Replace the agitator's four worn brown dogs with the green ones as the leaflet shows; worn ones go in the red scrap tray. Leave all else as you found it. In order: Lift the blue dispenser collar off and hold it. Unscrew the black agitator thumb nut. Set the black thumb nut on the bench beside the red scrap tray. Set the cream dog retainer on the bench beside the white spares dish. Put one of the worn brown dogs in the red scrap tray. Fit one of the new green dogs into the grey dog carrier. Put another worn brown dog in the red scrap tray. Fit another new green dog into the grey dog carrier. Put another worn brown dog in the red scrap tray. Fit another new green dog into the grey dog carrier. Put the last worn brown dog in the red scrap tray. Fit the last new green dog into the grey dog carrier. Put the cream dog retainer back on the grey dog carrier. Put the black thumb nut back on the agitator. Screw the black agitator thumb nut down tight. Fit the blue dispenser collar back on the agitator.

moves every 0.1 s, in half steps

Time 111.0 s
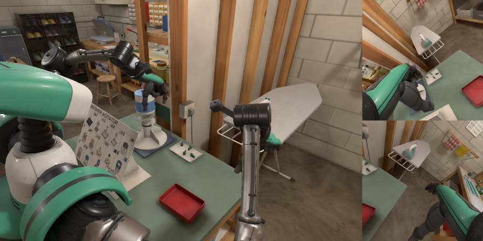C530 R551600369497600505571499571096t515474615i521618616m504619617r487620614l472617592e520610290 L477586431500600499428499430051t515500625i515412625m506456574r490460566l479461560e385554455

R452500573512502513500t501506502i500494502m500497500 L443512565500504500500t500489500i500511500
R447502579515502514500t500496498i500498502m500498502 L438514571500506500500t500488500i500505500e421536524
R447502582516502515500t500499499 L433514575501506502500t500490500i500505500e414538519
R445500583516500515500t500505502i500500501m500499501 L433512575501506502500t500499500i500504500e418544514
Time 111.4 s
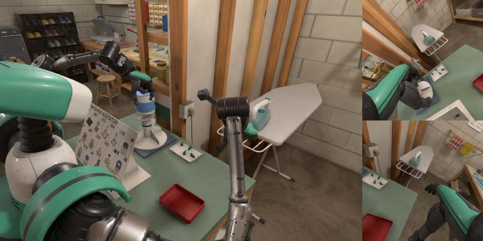C530 R538600389485597517572499570096t515475616i521616618m504618619r487618615l472615595e523614303 L462589448500600499425500434032t515486625i515422626m506456574r490460566l479461560e368563460

R446500585518500514500t501523508i500490504m500494502 L433514575500506500500t501488499i502519497m500500498r500499498l500499498e422550509
R446502585519502516500t500501501i501500500m500499500 L435516576500506500500t500499500i500501500m501500500r500499500l500499500e424550502
R446502585518502517500t500494498i500503499m500501500 L435512576t499497500m500500501
R445504583516502515500 L435514573501504502500t499502500m500500501l500500501
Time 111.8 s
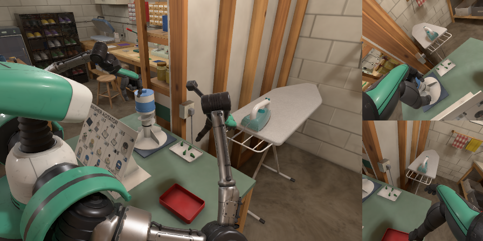C530 R526601408474592529573499569096t515480619i521616618m504616619r487618615l472615595e523618316 L447592465501600499423500436027t515483625i516426625m506456574r490459566l479460560e351574461

R447502582518502514500 L435514573501506502500i499496500
R447502582518502514500m500501500 L433514575500506500500
R445502583516502515500 L433512575500506500500
R445502583516502515500 L436514575
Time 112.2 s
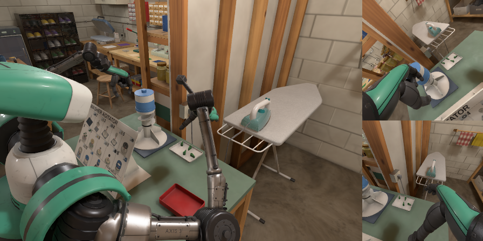C530 R513601427464584540574499568096t515477617i521617618m504617619r487618615l472615595e521622330 L432596481501600500420500440028t515483624i515424625m506456574r490459566l479460560e338584457

R446502585519502516500 L436514575501504502500
R446504585519502516500 L437514572501506502500
R445504583518502514500 L439512568500506500500
R445504583518502514500 L447510562500504500500
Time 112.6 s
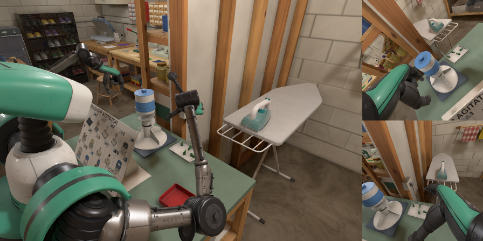C530 R501601446456574551575499567096t515477617i521617618m504617619r487618615l472615595e515625342 L419599497500600500418500443028t515483624i515424625m506456574r490459566l479460560e331590454

R445504583518502514500 L455508551500504500500
R448504584518502517500 L467506537
R448504584518502517500e466510548 L479504526
R446504585518502514500e479492538 L488502514
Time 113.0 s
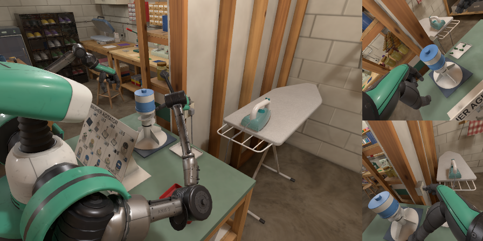C530 R488602465448561560575500566096t515477617i521617618m504617619r487618615l472615595e508628354 L412600504500600499417500444028t515483624i515424625m506456574r490459566l479460560e329591452

R445504583518502514500e492474529
R447504582518504517500e494468529
R449504583518504517500e477482540 L500500500
R451508581518502514500e460502547 L500500500
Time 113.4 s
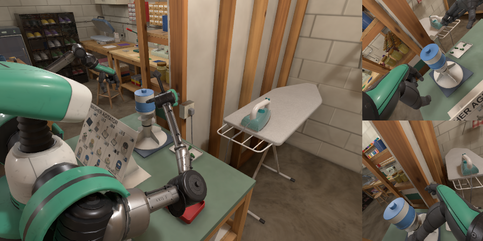C530 R476602484442547567576500565096t515477617i521617618m504617619r487618615l472615595e504623362 L412600504500600500417500444028t515483624i515424625m506456574r490459566l479460560e329591452

R453514575518502514500e452512543
R461526561514504512500
R472536543 L500498500502502499500
R482542526e487502510
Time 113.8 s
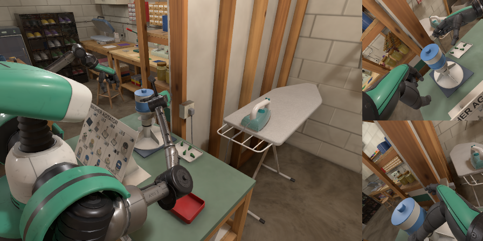C530 R467608496440538571577500564096t515477617i521617618m504617619r487618615l472615595e495625369 L412600505501600500417501445028t515483624i515424625m506456574r490459566l479460560e329591452

R491536514e503494500 L500498497500500500500
R498522507
R501510502
R500502500
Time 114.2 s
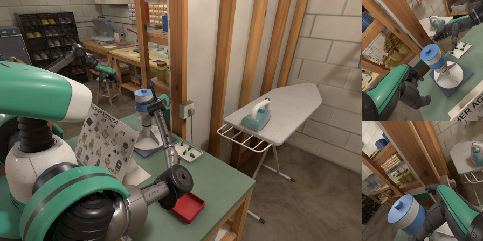C530 R466612497441538571577500564096t515477617i521617618m504617619r487618615l472615595e495625370 L412600504500600500417500445028t515483624i515424625m506456574r490459566l479460560e329591452

hold
hold
L500500500
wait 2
R488508511e499490508
R478518524e495480516
R473524530e488478521
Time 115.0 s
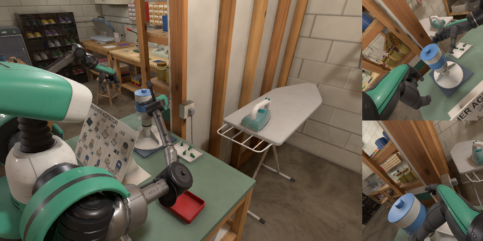C530 R464614500441538571577500564096t515477617i521617618m504617619r487618615l472615595e494623371 L412600504500600500417500445028t515483624i515424625m506456574r490459566l479460560e329591452

R471522532e484476522
R474520529e484476522
R479516526e483476520
R482512523e484476519
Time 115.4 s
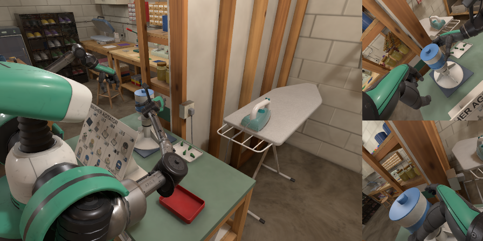C530 R458619506440538571577500564096t515477617i521617618m504617619r487618615l472615595e490618376 L412600505500600500417500445028t515483624i515424625m506456574r490459566l479460560e329591452

R484508519e488476517
R490506510e493486510
R498500504
hold
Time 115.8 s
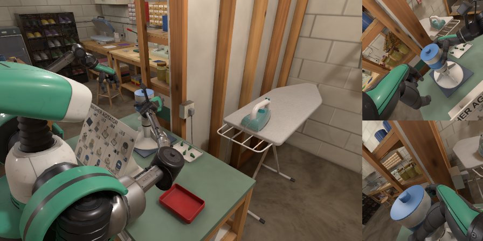C530 R456620509441538571577500564096t515477617i521617618m504617619r487618615l472615595e489614378 L412600505500600500417500445028t515483624i515424625m506456574r490459566l479460560e329591452

Rt500502501i500496503m500497502r500497502l500497502
Rt500505503i500493504m500495503r500495503l500495504
Ri500492504m500494503r500495503
Ri500492504m500495503r500495503l500495504
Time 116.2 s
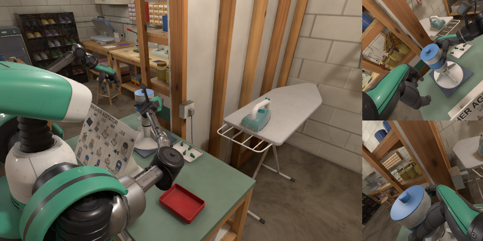C530 R456620509441538571577500564096t515480619i521612621m504614621r487614617l472611597e488614378 L412600504500600500417500445028t515483624i515424625m506456574r490459566l479460560e329591452

Ri500494503m500495503r500495503l500496503
Rt500504502i500495503m500496503r500495503l500495503
Rt500505503i500495502m500495502r500495502l500494504
Ri500496501m500494501r500495501
